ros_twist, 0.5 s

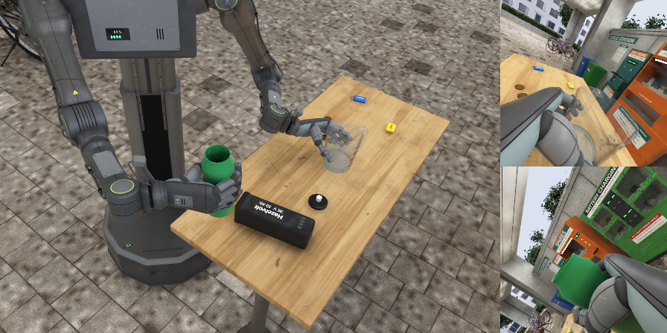R 665 233 343, -71 71 0, 71 71 0, 19, tips 19 34 145, 25 75 147, 6 67 147, -15 74 143, -33 97 129. L 363 639 91, 64 62 -46, 70 -72 0, 107, tips 16 5 147, 25 -122 148, 5 -117 150, -15 -114 146, -34 -116 126. Camera 1357 141 1042, -69 14 -71, 14 99 6

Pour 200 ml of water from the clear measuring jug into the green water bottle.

right_twist: {linear: {x: 0.000, y: -0.001, z: 0.000}, angular: {x: 0.00, y: 0.00, z: 0.00}}
right_gripper: {position: 0.004}
right_thumb: {thumb_x: 0.000, thumb_y: 0.000, thumb_z: 0.000}
right_index: {index_x: 0.000, index_y: 0.000, index_z: 0.000}
right_middle: {middle_x: 0.000, middle_y: 0.000, middle_z: 0.000}
right_ring: {ring_x: 0.000, ring_y: 0.000, ring_z: 0.000}
right_little: {little_x: 0.000, little_y: 0.000, little_z: 0.000}
left_twist: {linear: {x: 0.000, y: 0.000, z: -0.020}, angular: {x: -0.01, y: 0.00, z: 0.00}}
left_gripper: {position: 0.092}
left_thumb: {thumb_x: 0.000, thumb_y: 0.000, thumb_z: 0.000}
left_index: {index_x: 0.000, index_y: 0.000, index_z: 0.000}
left_middle: {middle_x: 0.000, middle_y: 0.000, middle_z: 0.000}
left_ring: {ring_x: 0.000, ring_y: 0.000, ring_z: 0.000}
left_little: {little_x: 0.000, little_y: 0.000, little_z: 0.000}
